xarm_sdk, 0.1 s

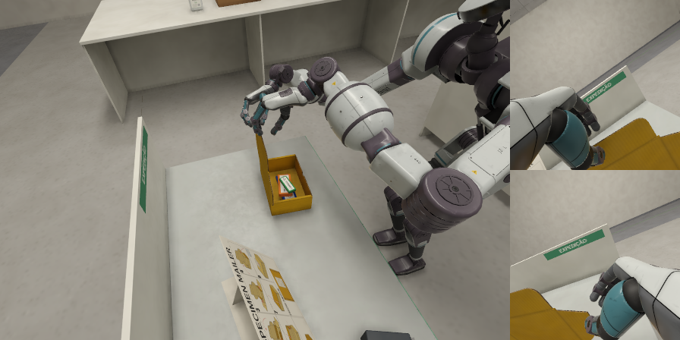R 814 -218 224, 14 81 -57, 99 -17 1, 28, tips 21 34 153, 30 82 154, 6 82 154. L 802 -4 339, 34 1 -94, -94 -1 -34, 30, tips 21 -33 153, 30 -83 155, 6 -83 155. Base. Camera 913 740 904, -5 -70 -71, -98 15 -8
right.set_servo_cartesian([814.4, -218.4, 223.6, 179.1, -55.2, 81.0])
right.set_gripper_position(199)
right.move_thumb(21.3, 33.8, 153.0)
right.move_index(29.8, 82.2, 154.2)
right.move_middle(6.0, 82.0, 154.3)
left.set_servo_cartesian([802.0, -3.8, 339.0, -160.0, 0.3, -89.4])
left.set_gripper_position(216)
left.move_thumb(20.7, -32.6, 153.4)
left.move_index(29.6, -83.1, 154.6)
left.move_middle(5.7, -83.3, 154.7)
base.move(0.0, 0.0, 0.0)

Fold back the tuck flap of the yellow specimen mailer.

right.set_servo_cartesian([814.3, -218.4, 223.6, 179.1, -55.2, 81.0])
right.set_gripper_position(202)
right.move_thumb(21.6, 33.4, 152.8)
right.move_index(29.7, 82.5, 154.0)
right.move_middle(6.0, 81.9, 154.3)
left.set_servo_cartesian([811.0, -2.2, 322.0, -160.0, 0.3, -89.4])
left.move_thumb(20.9, -32.3, 153.5)
left.move_index(29.6, -83.1, 155.0)
left.move_middle(5.7, -83.7, 155.2)
